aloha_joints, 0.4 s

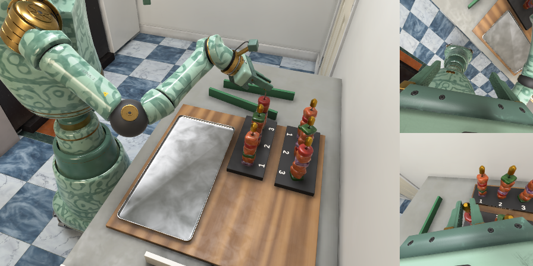R joints 54 38 -44 96 41 -79 -109, 671 -275 1021, 83 -8 -56, -10 -99 -2, 17. L joints 132 1 -87 88 164 -115 127, 342 -67 1237, 0 0 -100, 0 -100 0, 110. Torso joints 346. Base. Camera 340 -984 1539, 12 71 -69, 98 -17 0
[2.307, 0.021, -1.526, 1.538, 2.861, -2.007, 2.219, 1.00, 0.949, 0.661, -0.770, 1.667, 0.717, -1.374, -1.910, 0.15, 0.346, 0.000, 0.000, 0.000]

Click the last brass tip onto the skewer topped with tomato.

[2.307, 0.021, -1.526, 1.538, 2.861, -2.007, 2.219, 1.00, 0.925, 0.661, -0.781, 1.652, 0.679, -1.330, -1.909, 0.00, 0.346, 0.000, 0.000, 0.000]
